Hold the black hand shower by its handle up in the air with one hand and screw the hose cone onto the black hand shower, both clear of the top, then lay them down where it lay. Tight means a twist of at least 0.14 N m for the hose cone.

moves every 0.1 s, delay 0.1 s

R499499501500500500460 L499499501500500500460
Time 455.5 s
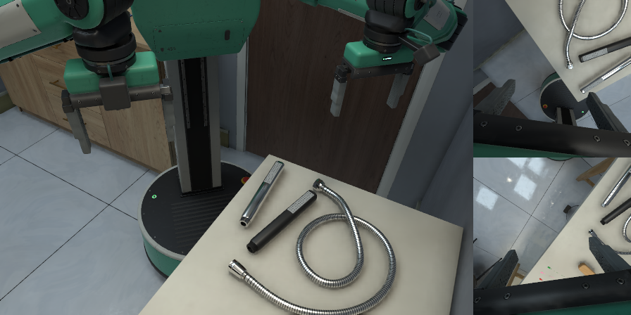C542 R459589355500600500597500524110e379567387 L560601398499600500403500476110e616585461

R501500501500502500460 L498500500500501500460
R502502500500505500460e502496499 L497501499499502500460e500497499
R506505499499510501479e503489500 L493503496498504500470e500493498
R509508497499516501500e504482499 L490505492498506501500e500488496
R514513496499523501500e510478499 L485508488497510501500e498487494
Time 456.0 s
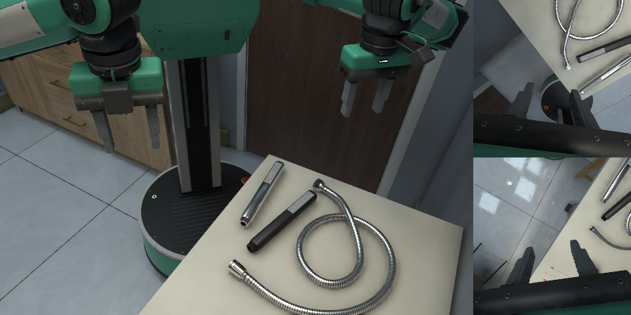C542 R461590354499600499599501514055e379565387 L558602396499600499402499480055e616583461

R518517494499531501500e514483497 L481511484495513501500e497486492
R522521493499538502500e522495494 L476514481494515501500e494491488
R525525492499543502500 L473516479494517502500e489502484
R526528492498545502500 L472518477494519502500e486510482
R527528492498546502500 L472519476493519502500e486512483
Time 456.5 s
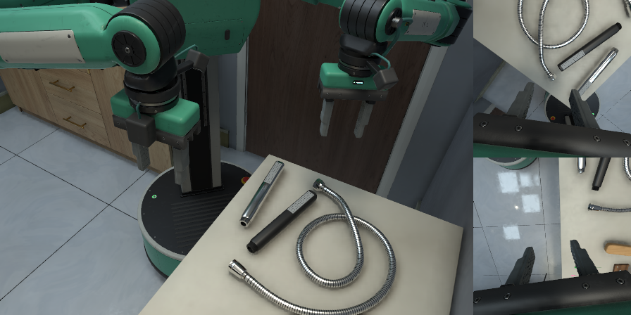C542 R471601350495600500587504452055e388560385 L547609387495600491400496506055e613579456

R526527493498547502500 L471519478493519502500
R526528493498547503500 L471519478493519502500
R526528492498547503500 L471520478493519502500
R526529493498547502500 L472522478493518501500e482519485
R525530493497548502500 L472523479492519502500e482522487
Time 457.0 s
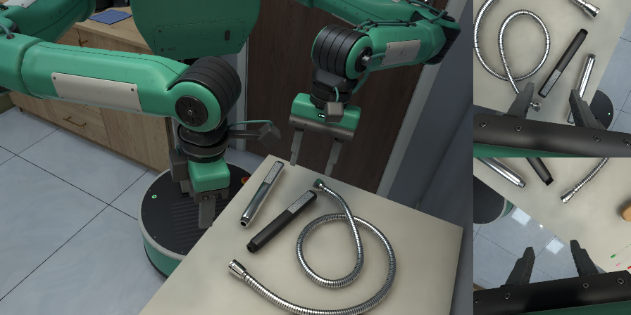C542 R485617345491600503522505403055e404566382 L532620374487598483408495540055e605585448

R524532494497547503500 L473523480493519502500
R521530494498544502500 L476523482493518502500
R518527496498540502500 L479522484494516501500
R512523497498532501500 L484520489495513501500
R509520499499524501500 L488517493496510501500
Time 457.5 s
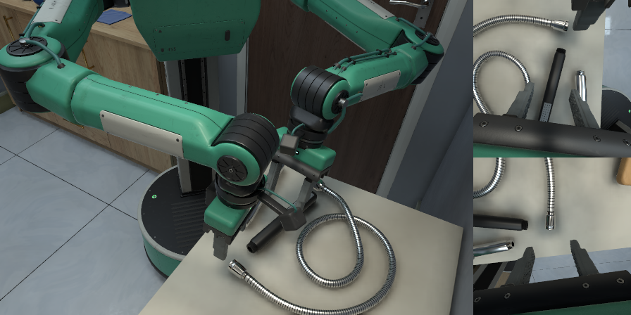C542 R497632341490599507446501416055e420574383 L520632364478595477426499567055e597594442

R504514499499515501500 L494513496497506501500
R502509500 L497508499
R500504501 L498504501
hold
R499499501
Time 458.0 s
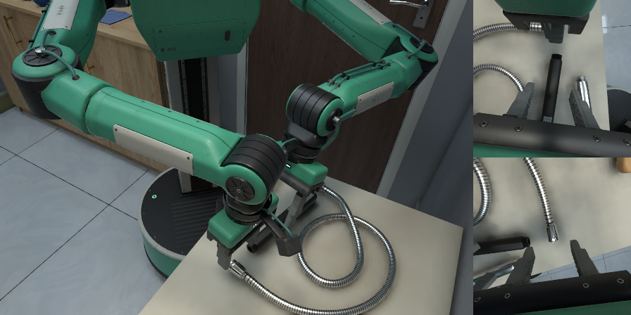C542 R499638341491599508432500427055e424578384 L518638363475594476431500572055e596598442

hold
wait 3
R498498502 L499498501
hold
hold
hold
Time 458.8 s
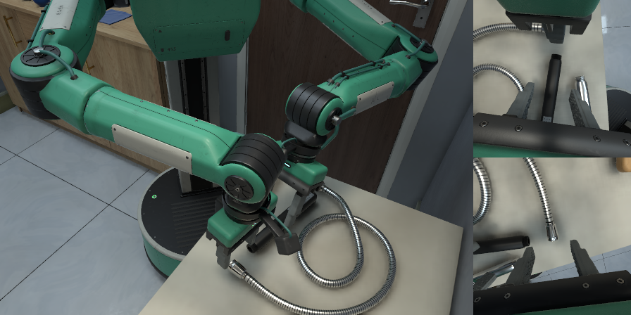C542 R498638341491599508432500426055e423578384 L517638363475594476431500572055e595598442

R499503501500500500491 L499503501500500500491
R499507501 L499508502
R499515501 L499515502
R499520500 L499520502500499500500
R499523500500500499500 L498523502
R500522501 L499522501500499499500
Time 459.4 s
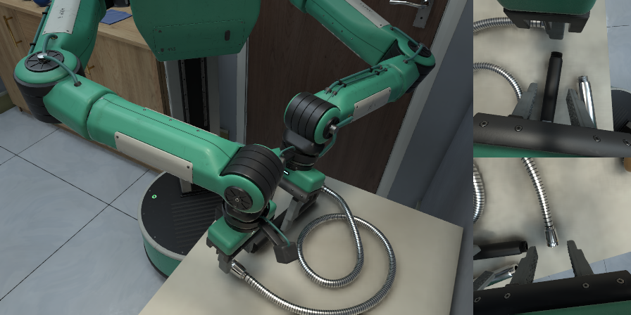C542 R498644341491599508432500426046e424581384 L517644363475594476430500572046e595601443

R499517501 L499517501
R499511501500500500460 L499511501500500500460
R499505501500500500460 L499505501500500500460
R500501501500500500460 L499501502500500500460
R499499501500500500476 L500500501500499500475
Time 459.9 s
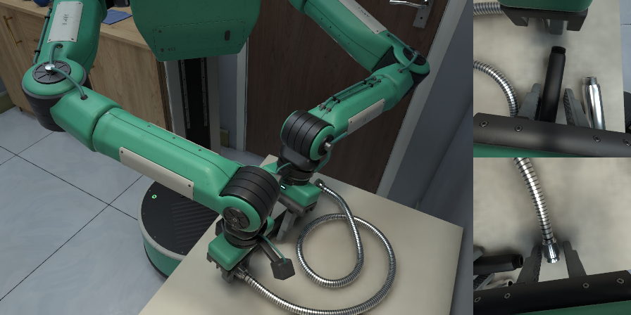C542 R498652341491599508432500426024e424585385 L517651363476594476430500571025e594604444

R499498501
R499496500 L500498501
R498493499 L500495501
R498489499501500498500 L499490501499499501500
R499484498503500495500 L498485501500497503500
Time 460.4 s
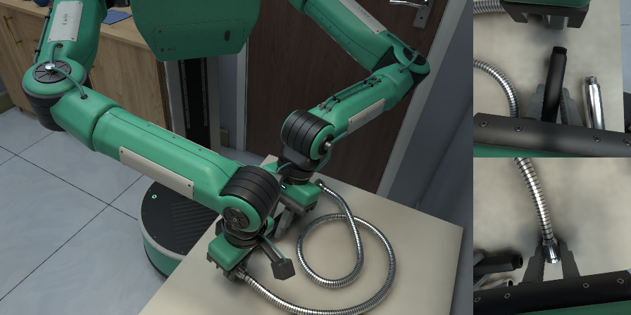C542 R498651340491599509432500426023e424584385 L517651363476594476429500571024e594604444

R503477498509502485500 L497480501501491508500e505496503
R508472498516504475500 L497475501502485515500
R513468498522505467500 L496471502502480519500
R519464499524506463500 L495470503502478522500
R523462500524506462500 L496469503502477523500
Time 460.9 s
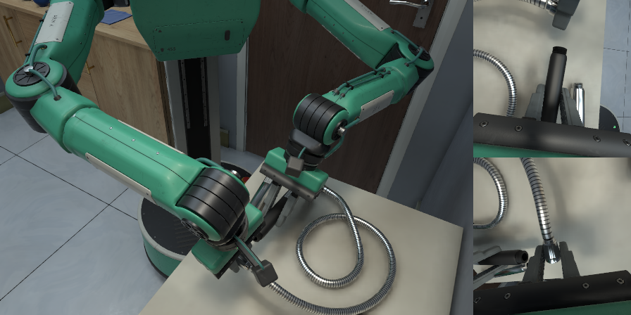C542 R501640339523593528435536433023e418586384 L516641364464589472418484555024e598604447

R525462501524506463500 L497469504502478522500
R528462501525506462500 L497468504502478522500
R528463502524505462500 L496469504502478522500
R528464503525506462500 L497469504502477523500
R527465505525506463500 L497469504502478522500
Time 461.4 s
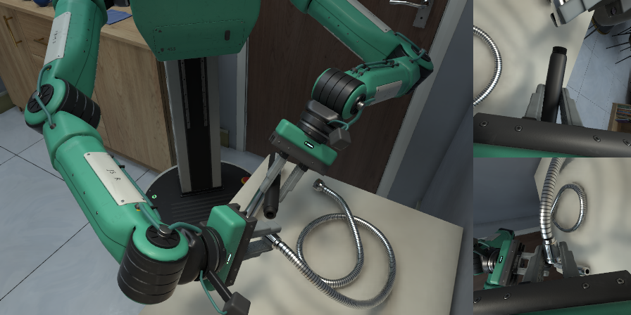C542 R515620338575539553476591467023e423597387 L514625365446572457417448518024e603609457

R524468508523505465500 L498470504502479521500e503508512
R520471510520505468500 L499472503502481519500
R513478513517504474500 L500477501502484516500
R505485514513503480500 L500482500501489511500
R500492512507502488500 L499488498500494506500
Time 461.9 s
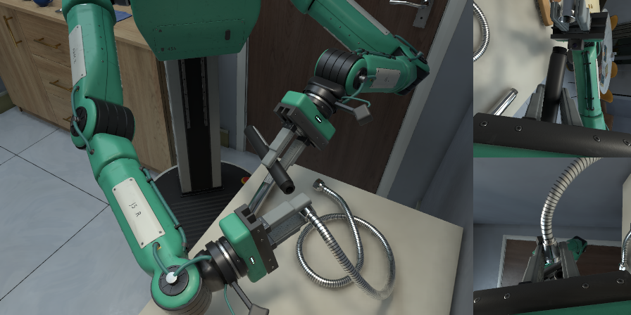C542 R527605341583472548531595503023e434610395 L514611366442554439439422488024e605614463

R497496509 L499494498500498502500
hold
R498499503
hold
hold
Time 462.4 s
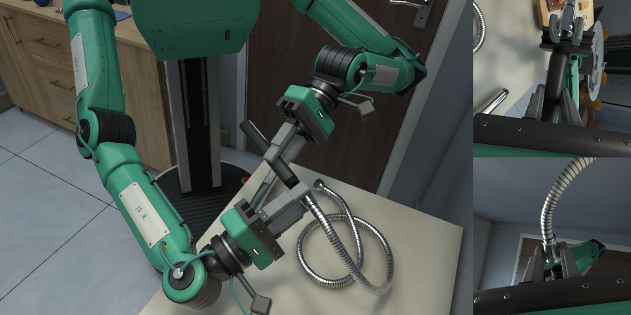C542 R527604344580460544541591508023e432618398 L514608365443551436444419485024e604615463

L499498501
hold
hold
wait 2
R498499503
R497499505
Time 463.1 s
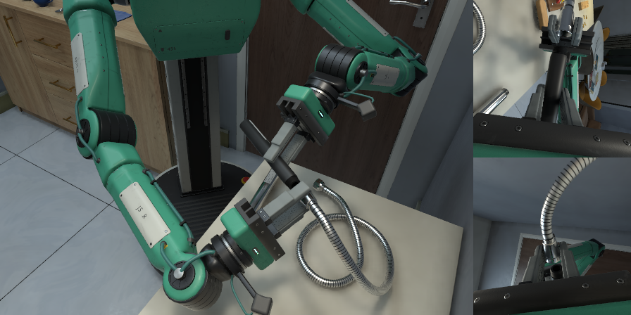C542 R527604344580460545541591508023e432618398 L515608365443551436444419485024e604615463

R496500508501500500500
R496500509
R496500508
R496499507
R496499506
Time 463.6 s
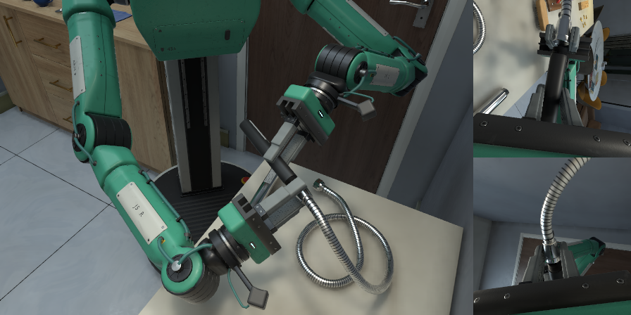C542 R526604348580460544540591509023e429622400 L515608365443551436444419485024e604615463

R497499505
R497499505
R498499505499501501500
R498499504497501508500
R499500504493501516500
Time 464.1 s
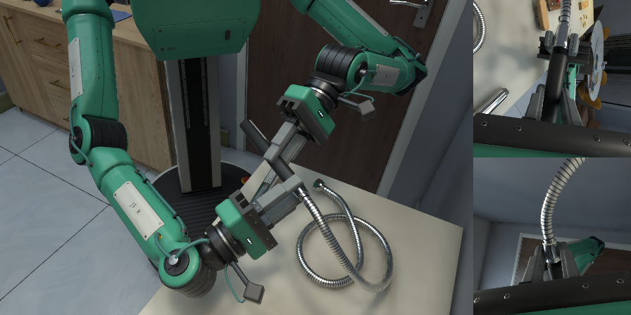C542 R525605349581462544539592508023e426624401 L515608365443552436444419485024e604615463

R499500503489502525500
R500501503487502531500 L499499500500499500500
R500501503486502534500
R500501503486502535500
R499501503486502535500
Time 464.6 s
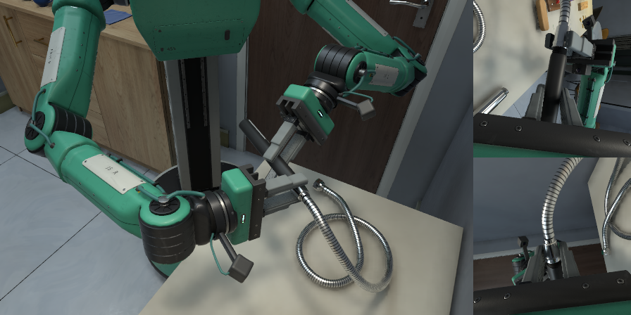C542 R525606349589514543490599488023e412613393 L514608366443551436445418485024e604615464

R498501503486503535500
R498502503487503534500
R498501502487503534500
R498501502487502534500
R497501502486503535500
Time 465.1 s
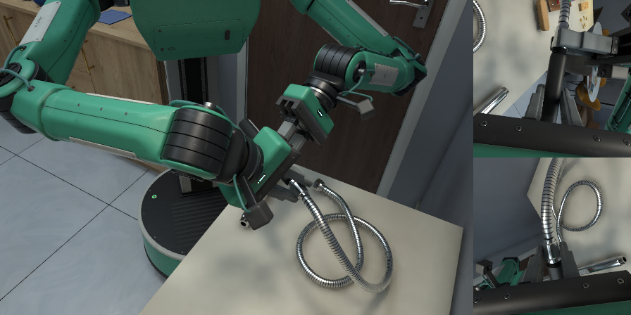C542 R524608349564572527435569469023e410585384 L514608366443551436445418484024e604615464

R497501502486503535500
R497500502487503535500
R497500501487503535500
R496499501486503535500
R496499501486503534500
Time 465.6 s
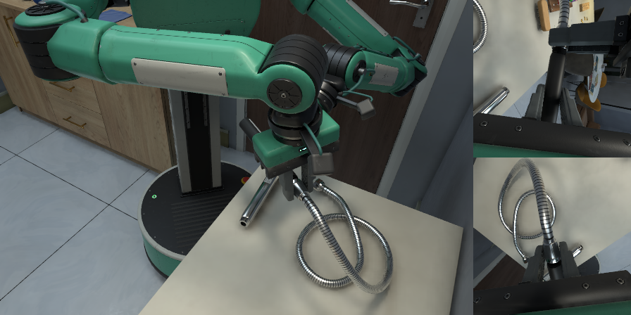C542 R523608348509600504408509463023e431561385 L515608366444552436445418483024e604615464

R496498502487503533500
R496497502488503528500
R497496502491503521500
R497497502495502512500
L497498498
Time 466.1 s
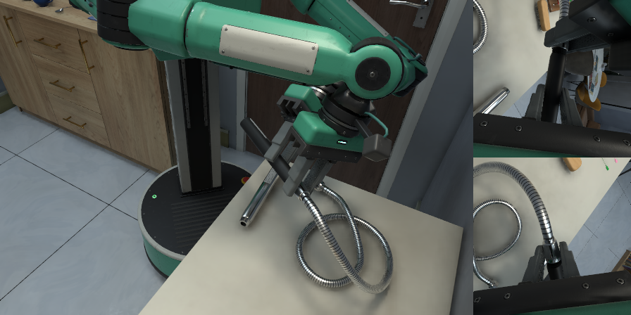C542 R522608348461591485414458470023e457554395 L515608366443552436444418484024e604615463

hold
hold
hold
R500498504500500500515
hold
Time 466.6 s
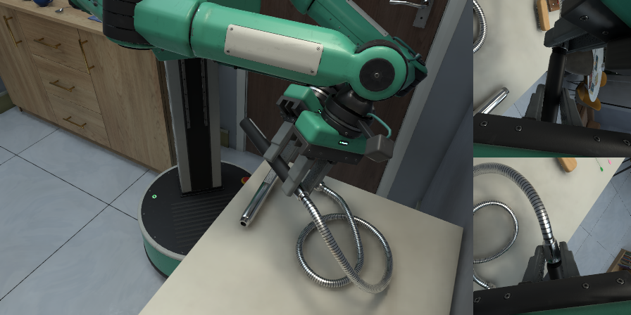C542 R521608348459590485415457471023e459554396 L515608366443552436444418484024e604615463

hold
R498499501
R498500501501501498500
R498502499506500489500
R498503497512499477500
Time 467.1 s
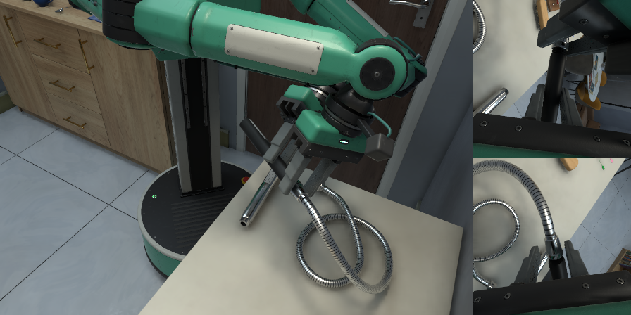C542 R522608349461591486414459471038e459554396 L515608365443551436445418484024e604615463

R498502498516498464500
R501500501518497455500
R503498503519496451500
R505496504520496449500
R505495504520497450500 L500499502499500500500
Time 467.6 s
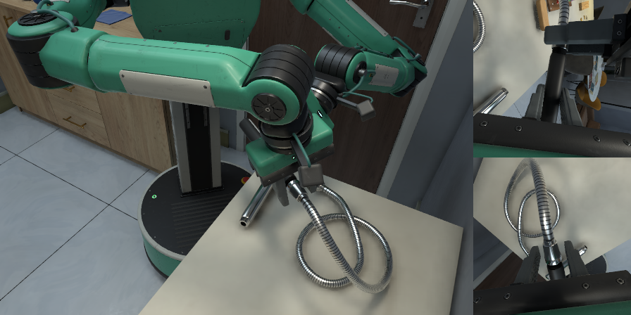C542 R523609348530594514413533464038e428564384 L514608365443552436444418484024e604615463

R504494503520497450500
R503494502520497450500
R501494502520497449500
R500494501520497449500
R499493500519497450500
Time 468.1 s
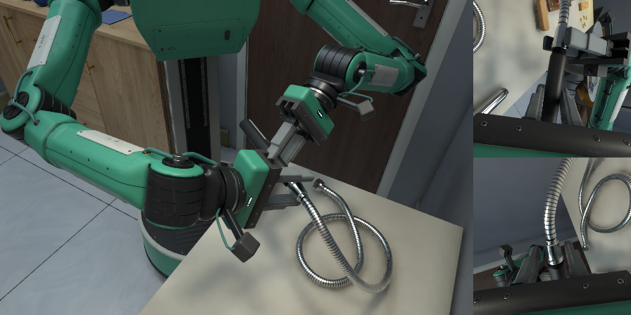C542 R525606349587528541477596484038e409600388 L514608365443551436444418484024e604615463

R499495501516498458500 L500498501
R499497501513498468481
R499497502507499482500
R499498502503500493500
hold
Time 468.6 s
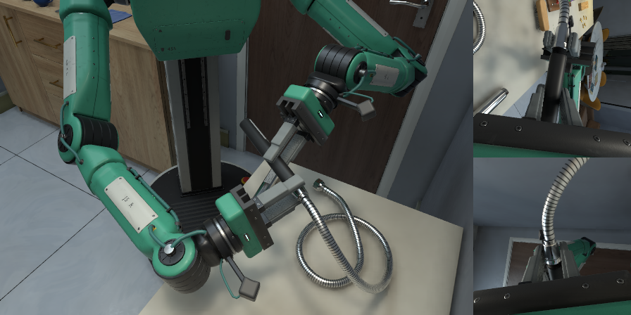C542 R525605349585470544531595505024e422623399 L514608365443551436444418484024e604615463

R499499502499500501500
R500499502495500510500
R501499502491500520500
R501500502487501531500e478467478
R500501503484501538500
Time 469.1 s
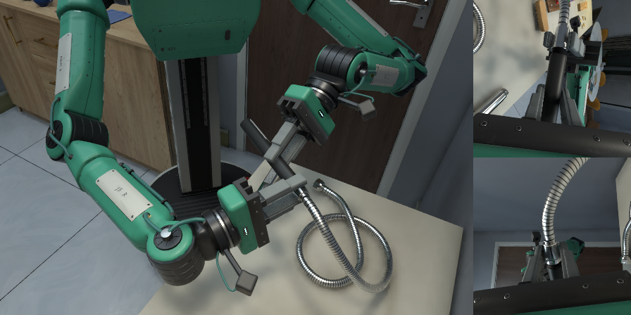C542 R526605349589489545514599497024e418619397 L515608365443550435445418485024e604615464

R500502503482502542500
R499503502482503542500
R498503502483504542500
R497503501483504542500
R497503501483503542500
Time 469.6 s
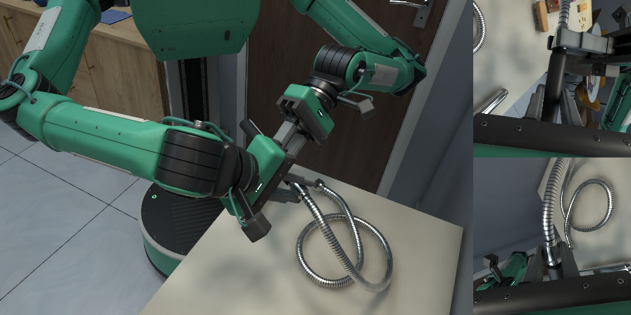C542 R525608349570564531443577470024e410590385 L515608365443550435445418485024e604616464

R496502500483503542500
R496502500483504542500
R495501500482504542500
R495500500482504542500
R494499500483504541500
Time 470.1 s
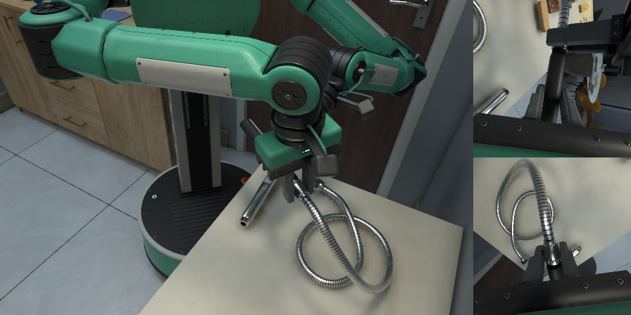C542 R523609348505600502408505462024e432561385 L515608365444551435445418484024e604616464

R494498500486504534500
R494497500490503526515
R495497501495502514500
hold
hold
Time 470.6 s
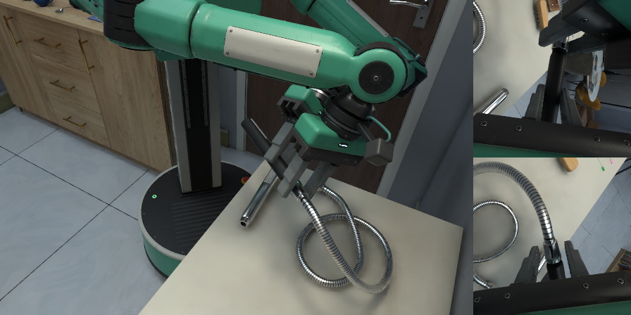C542 R521608347459590486415457470039e459554396 L515608365443551436445418484024e604615463

R499500502501500498500
R500501502505500489500
R501501502510499477500
R500501502515498464500
R502500503519497454500
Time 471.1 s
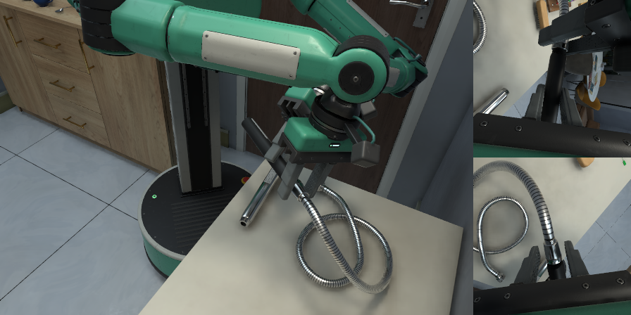C542 R522609348480598494408479466039e451554392 L515608365443551436445418484024e604615463

R503498503520497450500
R505496503520497450500
R505495504520496450500
R504495504520496450500
R503494502520497450500
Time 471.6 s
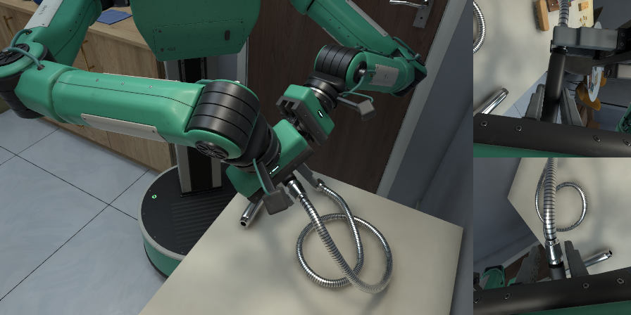C542 R524608349560575527432566468039e415577383 L514608365443551436444418484024e604615463

R502494501520497450500
R500494501520497449500
R499494501520497451500
R499495501517498458500
R499496501513499467481
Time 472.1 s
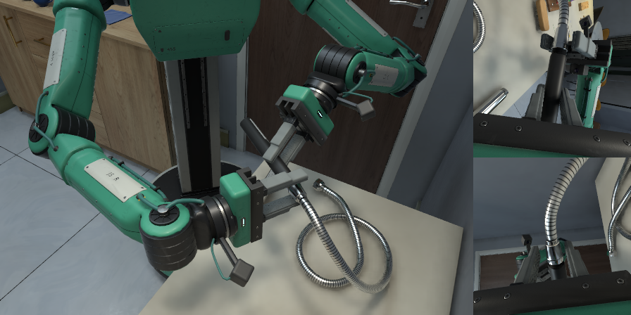C542 R525605349589492544510599497039e413614394 L514608365443551436444418484024e604615463

R499497502507499481500
R499498502
hold
R499499501500500502500
R500499502496500510500
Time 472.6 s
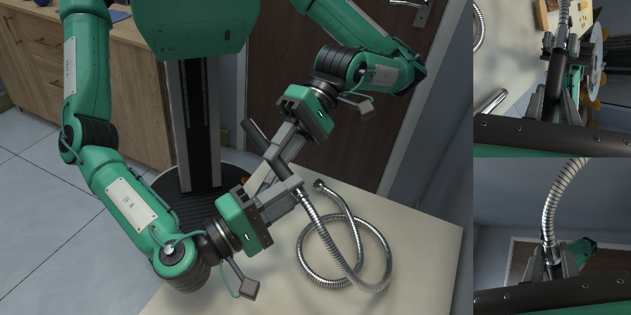C542 R525605349584469544532595505024e422623400 L514608365443551436444418485024e604615463

R500499502491500520500 L499499501
R500500503486501530500
R500501503483502538500
R500502503482502541500
R500503502483503542500e498438477
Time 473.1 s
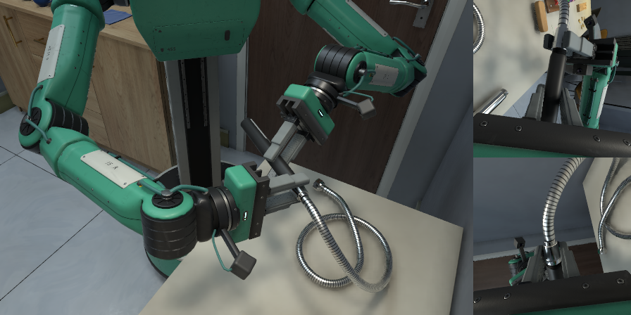C542 R525606350588521543484598485024e411610391 L515607365443550435445418485024e604616464

R499503501483503542500
R498503501483504542500
R497502501482504542500
R496502501482504542500
R496501500483503542500
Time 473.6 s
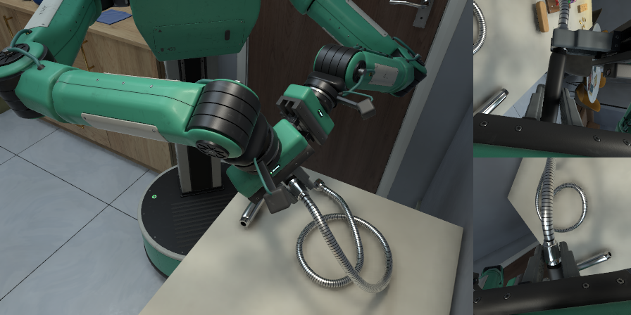C542 R524608349554581524427559465024e415577383 L515608365444551435445418484024e604616464

R495501500483504542500
R495500500483504542500
R495498500483504541500
R495497500486504534500
R494497500490504526515
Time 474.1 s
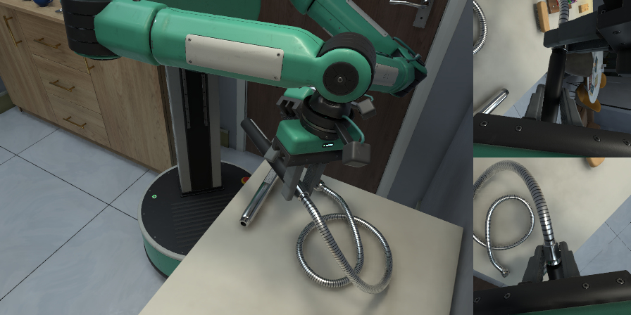C542 R522609348476597491410475466024e446555390 L515608365444551435445418484024e604615463

R495497501495502514500
R497498502498501505500
hold
R498500502500500500500
hold
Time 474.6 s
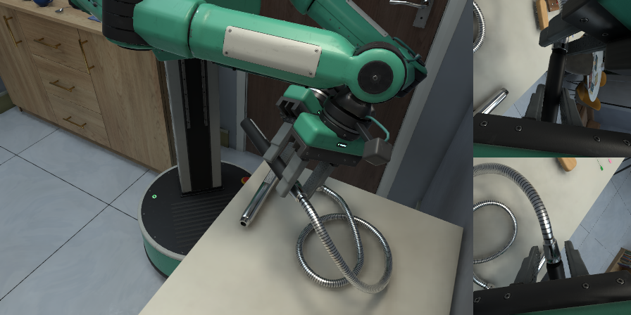C542 R521608347459590486415457471039e459554396 L514608365443551436444418484024e604615463

hold
R499499501
hold
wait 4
R497499502
hold
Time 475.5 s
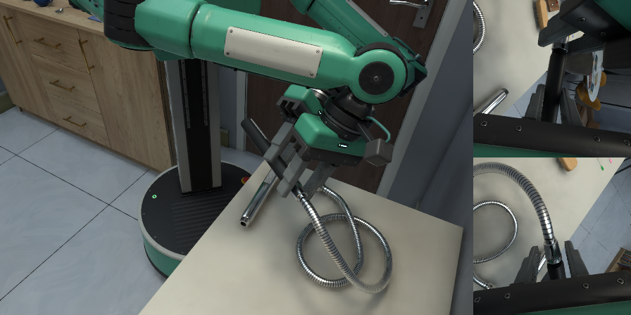C542 R521608347459590486415457471039e459554396 L515608365443551436445418484024e604615463

hold
hold
R500500501506500489500
R501501501511499477500
R500501500516499464500
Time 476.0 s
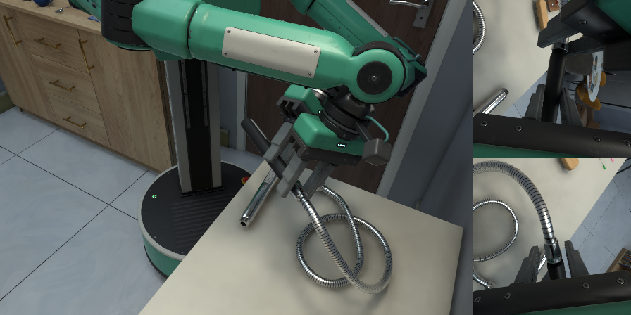C542 R521609348460591486414458470039e457554395 L515608365443551436445418484024e604615463

R502500503519498455500
R503498503520497451500
R504497504520497450500
R505496504520497450500
R504494503520498449500
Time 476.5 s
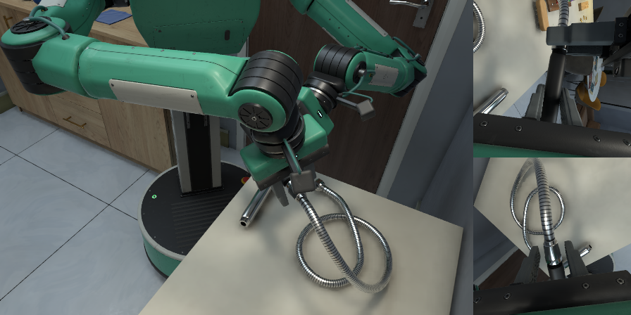C542 R523609348529595515412532464039e422569383 L514608365443551436444418484023e604615463

R503493502520498449500
R501493502520498450500
R501494501520498449500
R500494500519498451500
R499496500516498458500
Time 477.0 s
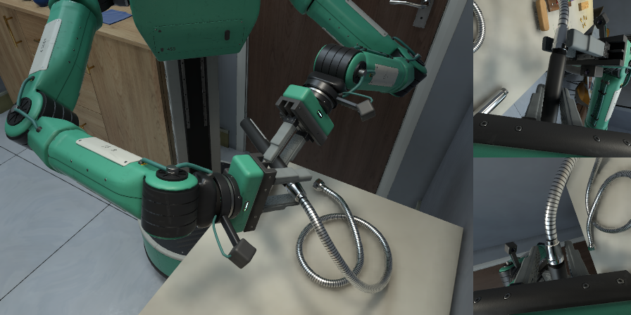C542 R525606350589520542484598488039e410607390 L514608365443551436444418484024e604615463

R498496501513499468481
R499497502508500482500
R499498502503500492500
hold
R499499501499500501500
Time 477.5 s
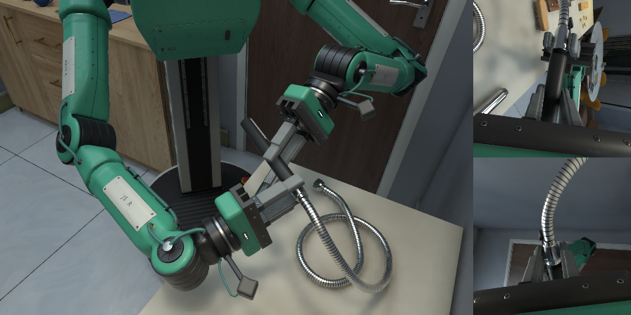C542 R525605349585470543531595506024e421623400 L514608365443551436444418484024e604615463

R500499501495499510496
R500499502491499521500
R501499503486500531500
R500501503483501537500
R500502503482502541500
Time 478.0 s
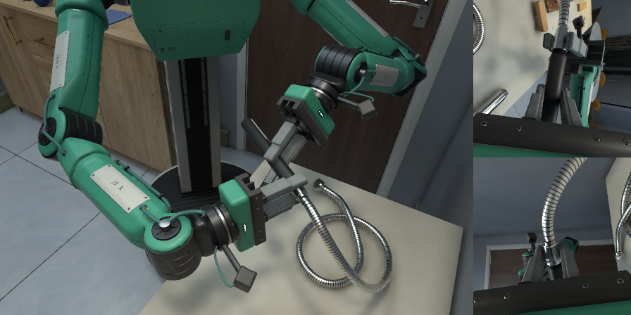C542 R525606349589499545505600494024e414615394 L515607365443550435445418485024e604615464

R499503502482503542500
R499503502482503541500
R498503501483503541500
R497502501483503542500
R496502501482503542500
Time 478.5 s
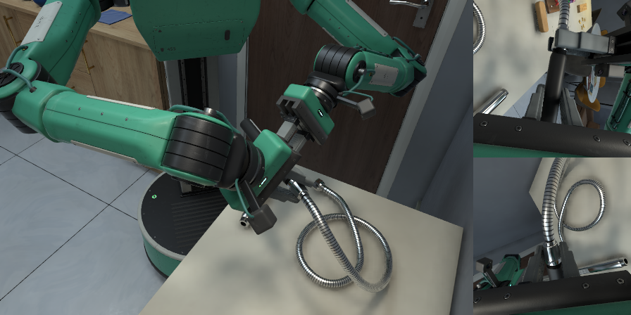C542 R525608349564571530437570468024e412582383 L515608365444550435445418485024e604616464

R496501500482503542500
R496500500483504541500
R495500500483504541500
R495499500483503540500
R494498500486503535500
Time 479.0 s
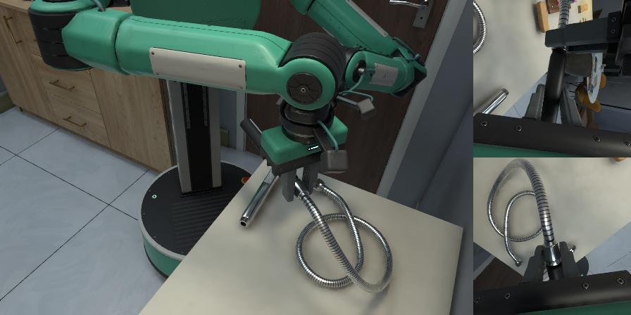C542 R522609348497600500407497462024e439556387 L515608365444551435445418484024e604615464

R494497501490504526515
R495497501495503514500
hold
R498500502500500501500
R499501503501500498500
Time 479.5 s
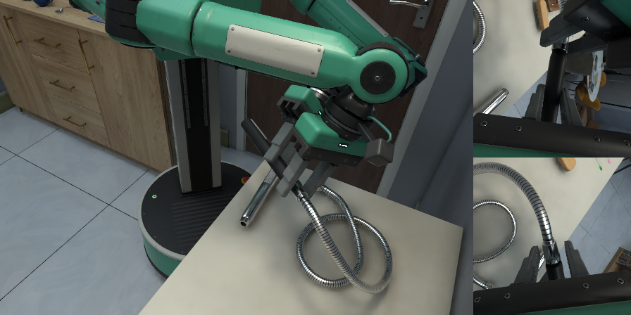C542 R521608347458590486415456470039e460553396 L515608365443551436445418484023e604615463

R500501503505500488500
R500501502511500476500
R500501501516498464500
R502501502518497455500
R504498503520497451500
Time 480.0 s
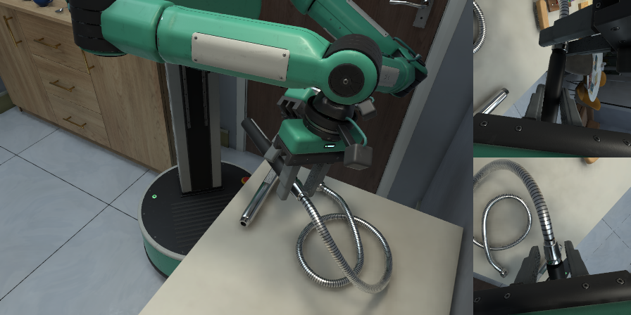C542 R522609348487599498407487465039e444555389 L515608365443551436445418484023e604615463

R505496504520497450500
R505495504520498450500
R504495503520498449500
R502494502520497449500
R501493502520497449500
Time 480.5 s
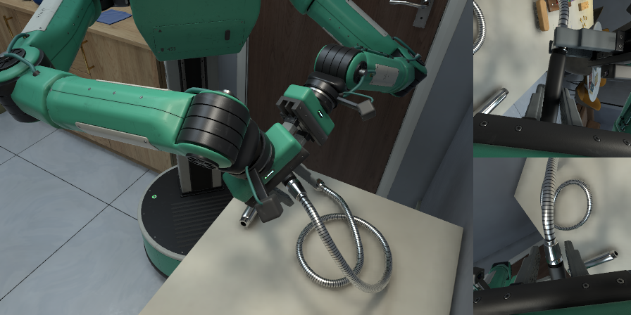C542 R525608350565570530437572471039e411583383 L514608365443551436444418484023e604615463

R500493501520498449500
R500493501519498451500
R499495500516498458500
R499496500513499468481
R499498501508500482500
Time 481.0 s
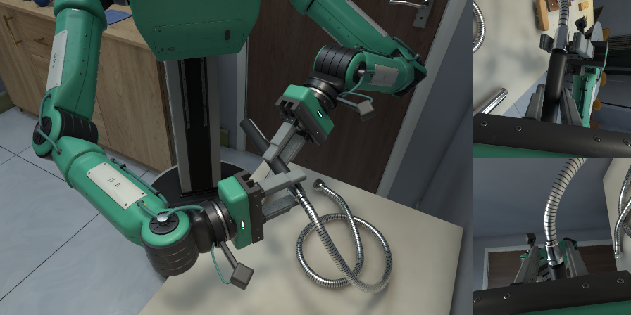C542 R525605350589487544515599499039e415618396 L514608365443551436444418484024e604615463

R499499502503500493500
hold
R499498502499500501500
R500499502495500509500
R501499502491499520500
